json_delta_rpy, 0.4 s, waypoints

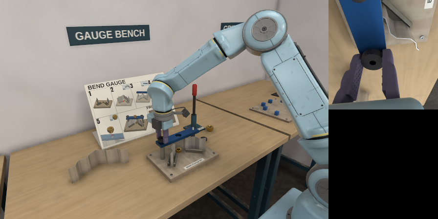R 511 210 111, 0 -1 -100, -99 -10 1, 28. Camera -10 550 492, 77 -51 -39, -56 -83 -3

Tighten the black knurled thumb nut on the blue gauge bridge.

{"arm": {"position": {"x": 4.7, "y": 13.1, "z": -0.1}, "rotation": {"roll": 0.5, "pitch": -0.5, "yaw": -50.6}, "grip": 0.00}}
